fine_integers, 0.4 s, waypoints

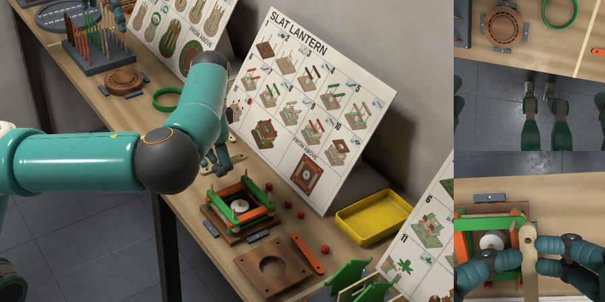R 477 -310 104, 0 0 -100, 12 99 0, 10, tips 0 -15 130, 12 13 131, -12 13 131. L 509 129 263, 0 0 -100, 0 -100 0, 126, tips 0 75 145, 12 -74 147, -12 -74 147. Base. Camera -110 -1078 953, 49 60 -64, 77 -63 0
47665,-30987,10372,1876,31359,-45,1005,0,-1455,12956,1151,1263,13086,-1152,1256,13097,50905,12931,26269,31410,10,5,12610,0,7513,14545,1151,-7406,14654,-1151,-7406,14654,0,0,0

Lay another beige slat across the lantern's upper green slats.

47483,-31921,10072,1874,31356,-41,0,0,-1058,12727,1151,1060,12990,-1152,1011,12985,50902,12951,26262,31414,9,6,12610,0,7513,14545,1151,-7406,14654,-1151,-7406,14654,1,0,0
